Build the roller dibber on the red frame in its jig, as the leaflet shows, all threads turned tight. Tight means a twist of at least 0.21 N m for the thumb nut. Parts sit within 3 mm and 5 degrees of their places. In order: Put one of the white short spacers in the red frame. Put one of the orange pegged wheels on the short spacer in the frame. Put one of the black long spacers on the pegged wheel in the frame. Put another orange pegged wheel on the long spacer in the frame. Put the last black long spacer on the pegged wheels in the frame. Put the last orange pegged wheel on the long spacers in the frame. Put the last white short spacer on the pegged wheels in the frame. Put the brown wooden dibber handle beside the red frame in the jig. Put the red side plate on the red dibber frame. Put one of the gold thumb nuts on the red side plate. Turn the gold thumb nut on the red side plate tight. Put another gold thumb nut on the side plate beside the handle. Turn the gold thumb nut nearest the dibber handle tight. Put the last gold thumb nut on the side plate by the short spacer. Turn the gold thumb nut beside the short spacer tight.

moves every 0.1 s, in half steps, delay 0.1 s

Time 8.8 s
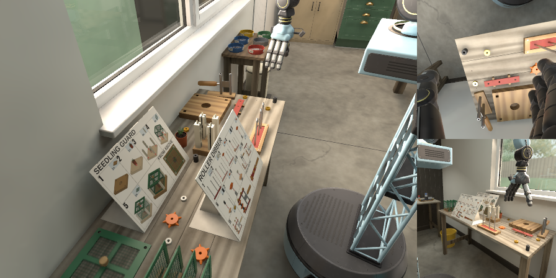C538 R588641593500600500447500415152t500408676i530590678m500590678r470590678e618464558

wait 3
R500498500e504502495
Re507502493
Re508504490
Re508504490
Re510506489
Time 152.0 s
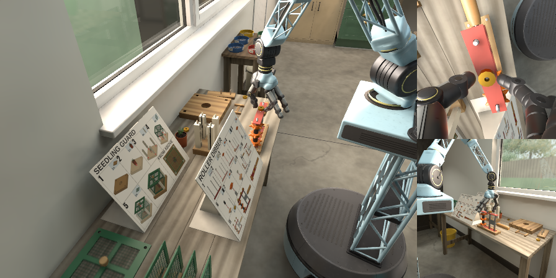C538 R558672531500600500583500444035t500470676i530618663m500528678r470618663e589512466

R500498500500402500500i500505496r500505496
R502500499500400500500
R501500502500400500500i500501499r500501499
R500500500500398500500
R498498501500398500500
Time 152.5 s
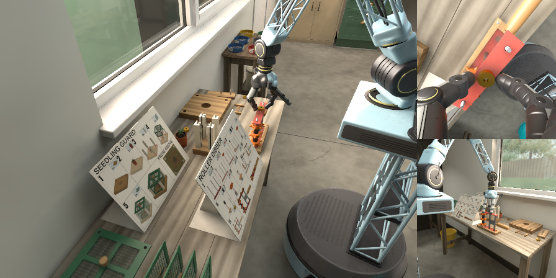C538 R558672531500600501594499533035t500470676i530624658m500528678r470624658e595507478

R501498502500398500500
R500500500500396500500
R500500500498396501500
R500500500498396501500
R500498500500396500500
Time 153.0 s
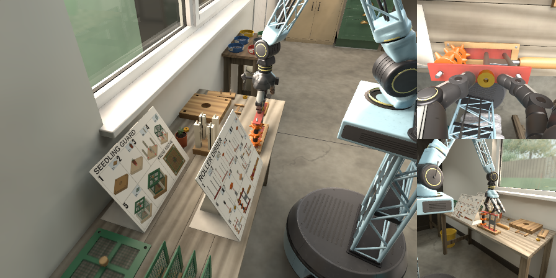C538 R558672531500600500526500597035t500470676i530624657m500528678r470624657e601504490

R500498500500394500500
R500500500500394500500
R501500502500394500500
R502500499500394500500
R500500500499394498500
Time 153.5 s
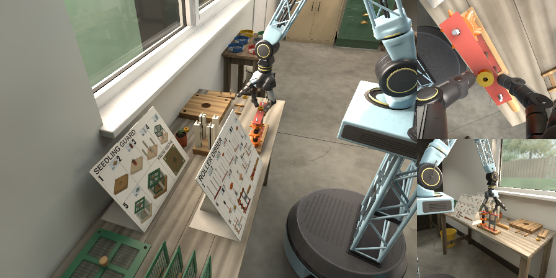C538 R557672531500600501432499574035t500470676i530625657m500528678r470624657e606502500

R500500500499394498500
R500500500498394501500
R502500499498392501500
R500500500500392500500
R500500500500394500500
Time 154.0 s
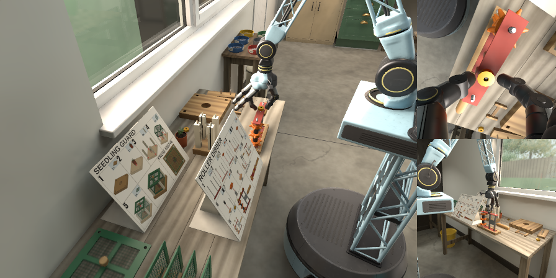C538 R558672531500600500402500481035t500470676i530625657m500528678r470624657e611502511

R500500500500396500500
R501500502500396500500
R500500500500394500500
R500500500499396498500
R500500500499396498500
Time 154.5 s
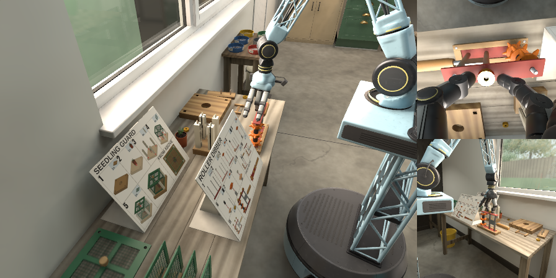C538 R557672530500600501462501407035t500470676i530625657m500528678r470624657e616504522

R501500502498396501500
R502500499498398501500
R503500501500400500500e519512538
R500502500500400500500
R500500500500400500500
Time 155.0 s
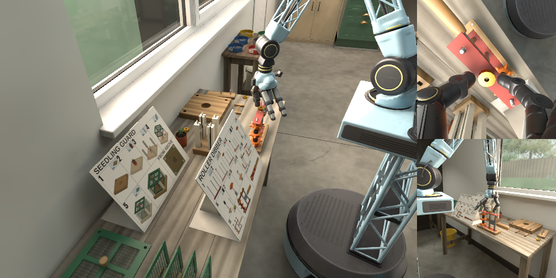C538 R558672531500600500555500416035t500470676i530625657m500528678r470624657e622507533

R501500502500400500500
R500500500498406501500t500504500m500496500
R500500500498418501500t500502499m500498499
R500500500500438500500t500504499i500497503m500495499r500496504
R500500500500470500500t500503500i500500499m500498500r500501500
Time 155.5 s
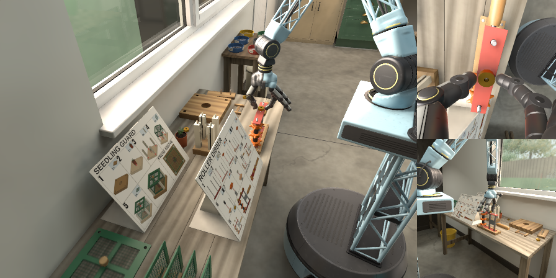C538 R558672531500600500599500486030t500472676i530624657m500525678r470624657e628512546

Rt500501500i500500499m500499500r500500499
Rt500501499i500497502m500497499r500498501
Rt500502499i500496504m500495499r500496503
R500500500500514500500m500496499r500498501
R500500500500542500500i500494505r500501499
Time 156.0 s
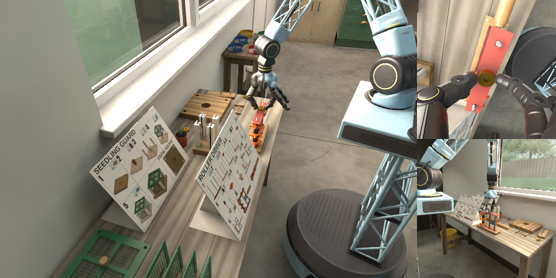C538 R558672531500600500600500494027t500474675i530621660m500524678r470617664e628513548

R499500498500570500500t500502500i500493505r500502498
R499500498500590500500
R499500498500598500500i500495503
R499500498500600500500
R499500498502602499500r500505496
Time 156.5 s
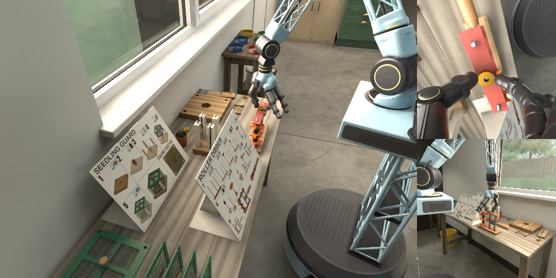C538 R558672530500600500569500427026t500474675i530612666m500524678r470611668e624509539

R500500500502602499500i500499501
R498500501500602500500
R500500500500604500500
R500500500500604500500
R500500500500604500500
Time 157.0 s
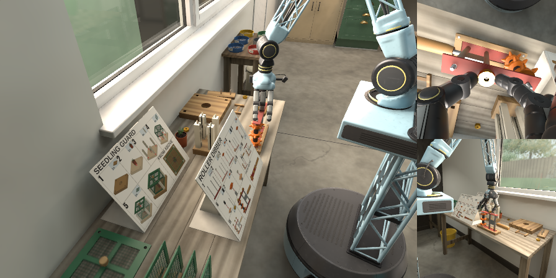C538 R558672530500600500479500402026t500474675i530611668m500524678r470612668e618505526

R498500501500604500500
R498500501500606500500
R500500500500606500500
R500502500500606500500
R500502500500606500500
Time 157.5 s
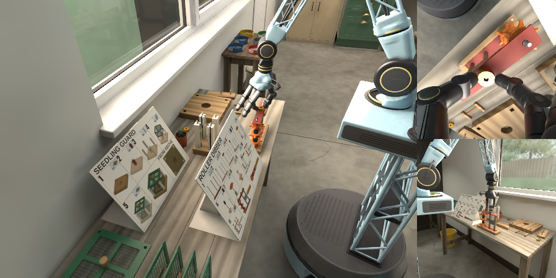C538 R557672531500600500411500455026t500474676i530611668m500524678r470612668e613503515

R500500500500608500500
R500500500500610500500
R500500500500612500500
R498502501500612500500
R500502500500610500500
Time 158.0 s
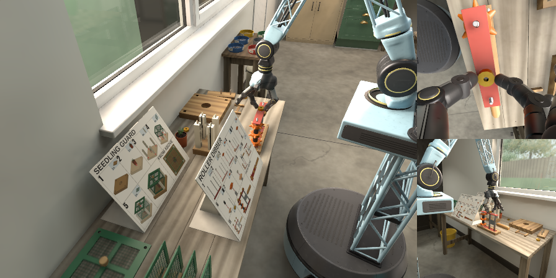C538 R558672531500600500415500553026t500474676i530611668m500523678r470612668e608502504

R500500500500608500500
R500500500500606500500
R500502500500606500500
R500502500500606500500
R500500500502606499500
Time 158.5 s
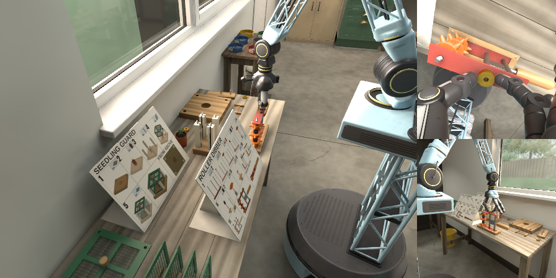C538 R558673531500600500511500599026t500474676i530611668m500523677r470612668e603503494

R500500500502604499500
R500502500500604500500
R500502500500604500500
R500500500500604500500
R500500500500602500500
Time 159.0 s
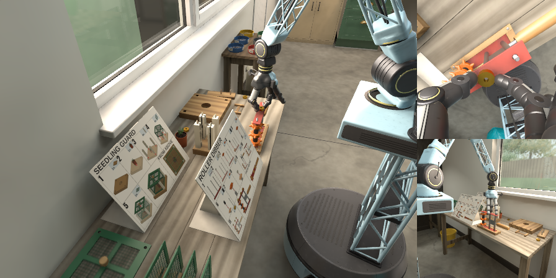C538 R558672531500600500589500546027t500474676i530611668m500524678r470612668e597505483

R502502499500600500500
R499502498502600499500t500503499
R499500498499600498500e468526442
R500500500500598500500t500502500m500498500r500504497
R501500502500588500500t500501500m500499500r500501499
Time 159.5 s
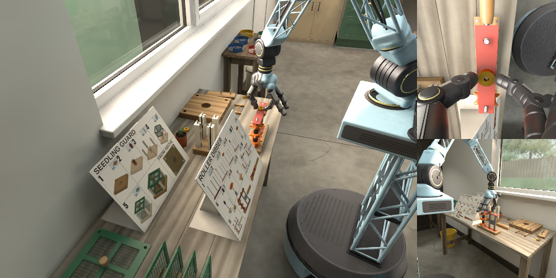C538 R558672530500600500589500454026t500474675i530611668m500524678r470612668e591510469

R500500500500574500500t500499500m500501500r500501500
R500502500500542500500t500499500
R500500500500514500500t500498500m500501500
Rt500498500m500501500r500499501
Rt500497500m500502500r500497502
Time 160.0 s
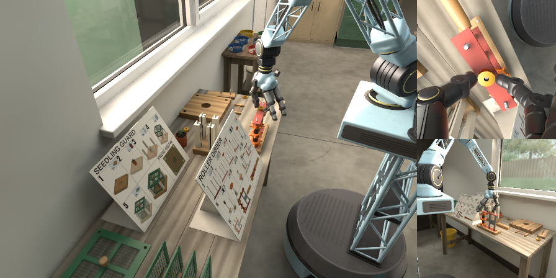C538 R558672530500600500560500420029t500473676i530611668m500525678r470611668e587515462

R500502500502494499500t500498500r500498501
R500500500500468500500i500506496r500507495
R500498500500440500500i500510493m500501500r500512491
R501498502500420500500i500510492m500501500r500511491
R501500502500408500500i500507494
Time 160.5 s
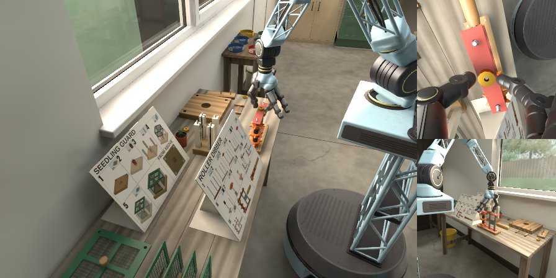C538 R558672531500600500582500442034t500470676i530618663m500527678r470618663e588513465

R500500500500402500500i500505496r500505496
R501498502500400500500
R500498500500398500500
R500500500500398500500r500505496
R500500500500398500500
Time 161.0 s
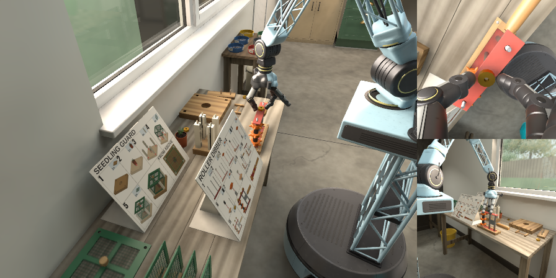C538 R558673531500600501595500531034t500470676i530624657m500528678r470622660e594507477

R500498500500398500500r500502498
R501498502500398500500
R501500502498396501500
R500500500498396501500i500500499
R498500501500396500500
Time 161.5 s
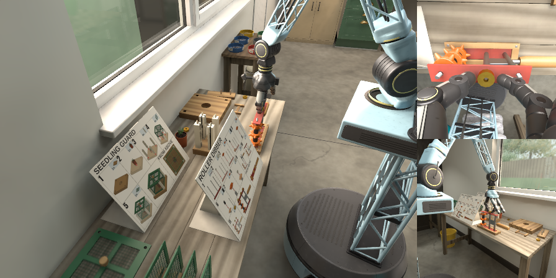C538 R558673531500600500527500596034t500470676i530624658m500528678r470624657e600504489

R500498500500394500500i500501499
R500500500500394500500
R500500500500394500500
R500500500500392500500
R500500500499390498500
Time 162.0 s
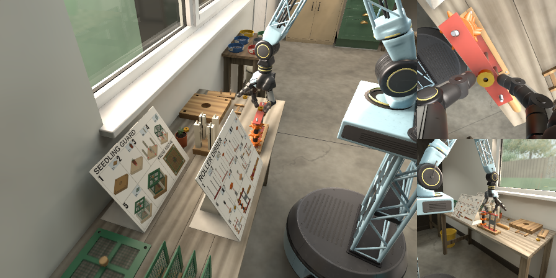C538 R557673531500600501434499575034t500470676i530625657m500528678r470624657e605502500

R500500500499388498500
R500500500498388501500
R502500499498388501500
R503500501500390500500
R500500500500392500500
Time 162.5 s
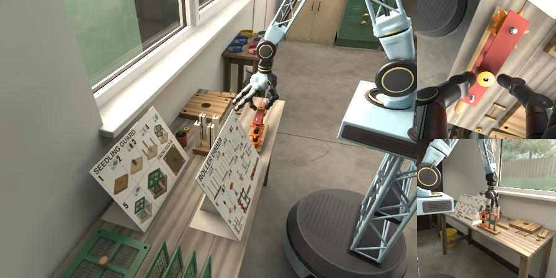C538 R558673530500600500402500479034t500470676i530625657m500528678r470624657e611502511

R500500500500394500500
R501500502500394500500
R502500499500394500500
R500500500500396500500
R500500500500396500500
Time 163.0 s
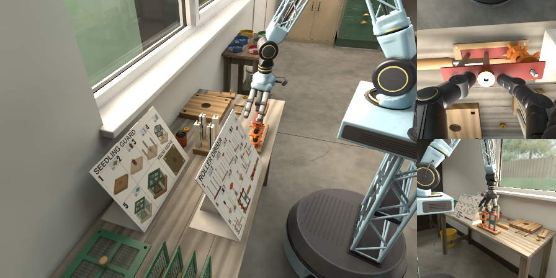C538 R558673530500600501466501406034t500470676i530625657m500528678r470624657e616504522

R500500500499396498500
R500500500499398498500
R501500502498400501500
R503500501498400501500
R500500500500400500500
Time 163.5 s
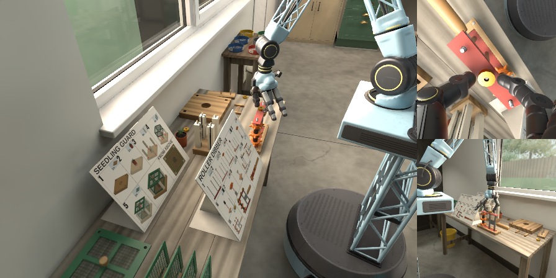C538 R558673530500600500558500418034t500470676i530625657m500528678r470624657e622507534

R500500500500400500500t500501500m500499500
R500500500500408500500t500504500m500496500
R501500502500420500500t500505500m500495500
R500500500500448500500t500503499i500498502m500496499r500498502
R499500498498478501500t500503499i500494505m500496499r500494505
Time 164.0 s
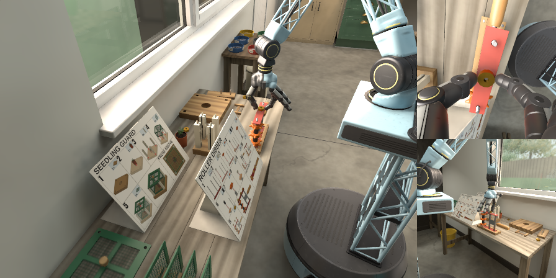C538 R558672531500600501599500483028t500473676i530625657m500525678r470624657e627512546

Rt500503499i500493506m500495499r500494505
R500500500i500494505r500495504
Ri500494505m500496499r500494505
R500500500500524500500r500494504
R500500500500554500500r500496503
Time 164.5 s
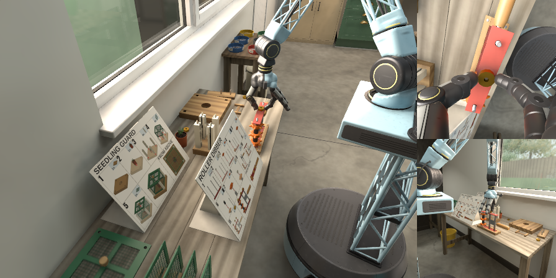C538 R558673531500600500600500493026t500474675i530617664m500523678r470617663e628513548

R499500498500576500500i500499500r500498501
R499500498500590500500i500501499r500497502
R500500500500600500500i500499500
R500500500500604500500i500497502
R500500500502606499500
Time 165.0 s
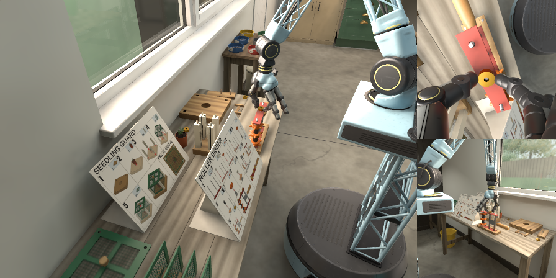C538 R558673530500600500563500423026t500474675i530613666m500523678r470611668e624508538

R499500498502606499500
R499500498500606500500
R500500500500608500500
R500500500500610500500
R500500500500610500500
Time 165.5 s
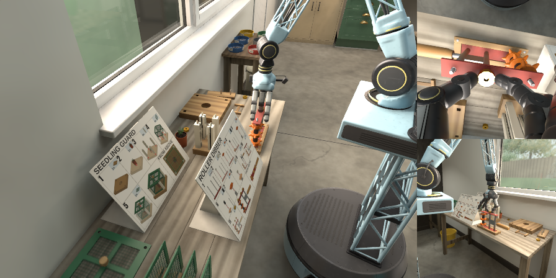C538 R558673530500600500468500405026t500474675i530611668m500523678r470611668e618504525

R500500500500610500500
R500500500500610500500
R500500500500610500500
R500500500500610500500
R498502501500610500500
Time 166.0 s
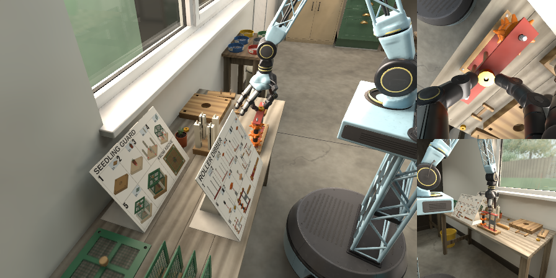C538 R558673531500600500402500479026t500474675i530611668m500523678r470611668e612503513

R498502501500612500500
R500500500500612500500
R500500500500610500500
R500502500500610500500
R500502500500612500500
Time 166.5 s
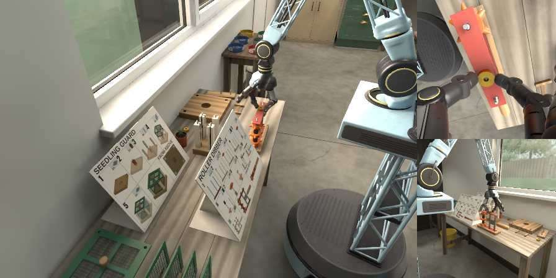C538 R558673531500600500433500574026t500474675i530611668m500523678r470611668e607502503

R500500500500612500500
R500500500500610500500
R500502500502610499500
R500502500502610499500
R500500500500608500500
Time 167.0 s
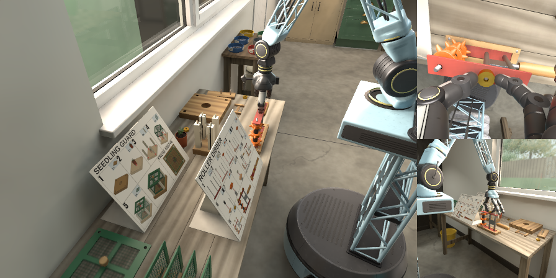C538 R558673531500600500531500595026t500474675i530611668m500523678r470611668e601504492

R500500500500608500500
R500502500500608500500
R500502500502608499500e470516446
R500500500502604499500
R500500500500602500500
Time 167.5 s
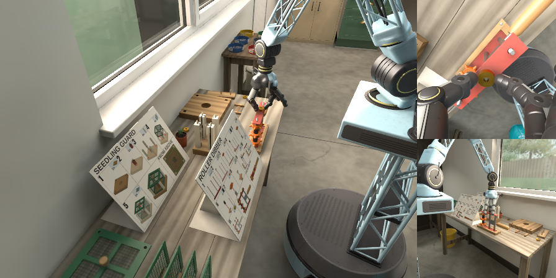C538 R558673531500600500594500533026t500474675i530611668m500523678r470611668e595507479

R500502500500600500500
R500502500500598500500
R500500500500594500500t500501500m500498500
R500500500500584500500t500501500m500499500
R500502500500562500500t500499500m500501500
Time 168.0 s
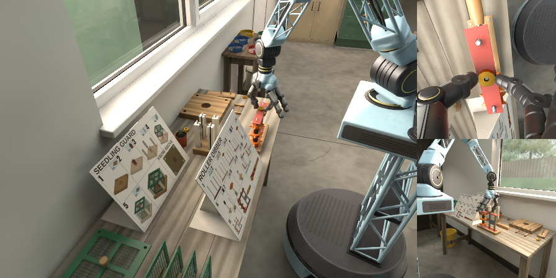C538 R558673530500600500578500438027t500474676i530611668m500524678r470611668e589512467

R500502500500530500500
Rt500498500m500501500
Rm500501500
Rt500497500m500503500
R500500500500484500500t500498500m500502500
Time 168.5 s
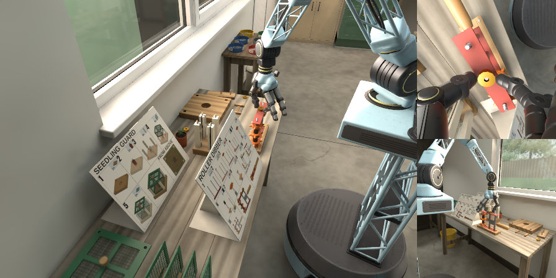C538 R558673530500600500564500423030t500472676i530611668m500526678r470611668e587514463

R500498500500456500500i500507495m500502500r500507495
R500498500500432500500t500499500i500510493r500510492
R501498502502414499500i500510492r500511492
R501500502502404499500i500507494r500508494
R500500500500400500500
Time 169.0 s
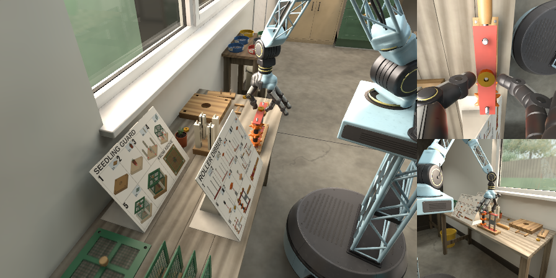C538 R558673531500600501595500468035t500470676i530621661m500528678r470622660e590511469

R500500500500400500500i500505496r500502498
R500498500500400500500
R500498500500398500500
R501498502498396501500r500503497
R501500502498394501500
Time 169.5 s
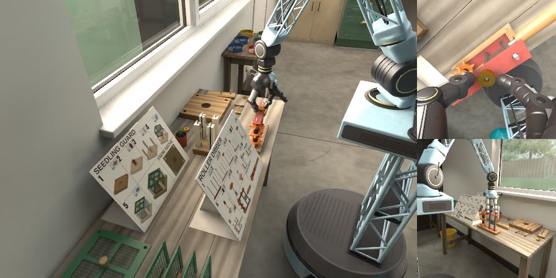C538 R558673530500600501581499559035t500470676i530625657m500528678r470622659e596506481

R500500500500392500500
R500500500500390500500
R500500500500390500500
R498498501500390500500
R500498500500390500500
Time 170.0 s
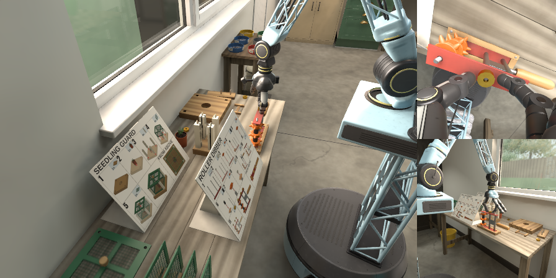C538 R558673531500600501501499600035t500470676i530625657m500528678r470622659e602503494

R500500500500388500500
R500502500499388498500
R500500500499388498500
R500500500498388501500
R503500501498388501500
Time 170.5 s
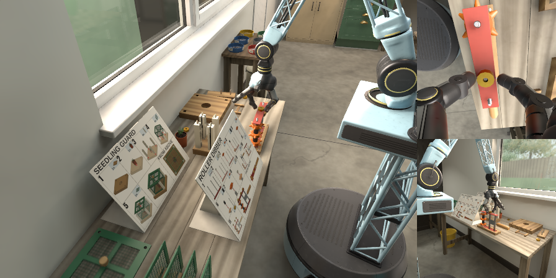C538 R557673530500600501409500541035t500470676i530625657m500528678r470622659e607503504

R503500501500390500500
R499500498500390500500
R500500500500388500500
R501500502500388500500
R500500500500390500500
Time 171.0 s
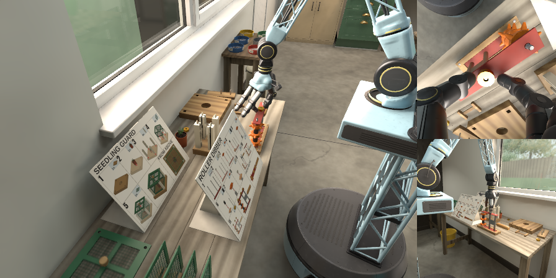C538 R558673530500600501419500441035t500470676i530625657m500528678r470622659e613503516

R500500500500392500500
R500500500499392498500e520508539
R500500500499392498500
R500500500500392500500
R503500501498392501500
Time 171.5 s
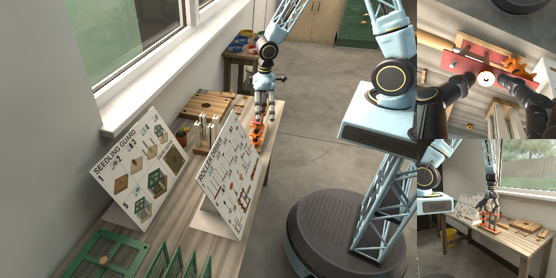C538 R557673530501600500509500400035t500470676i530625657m500528678r470622659e618505527

R503500501498396501500
R500500500500400500500
R500500500500400500500
R500500500500402500500t500501500m500498500r500503498
R501500502500412500500t500505500m500494500
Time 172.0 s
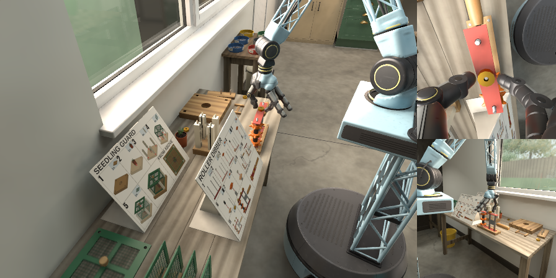C538 R558673530500600500587500451035t500470676i530625657m500528678r470622659e624510540

R500500500500426500500m500495500
R500500500500454500500t500502500i500499501m500497499r500500499
Rt500503499i500496503m500495498r500495504
Rt500503499i500495505r500495505
Ri500494505r500496504
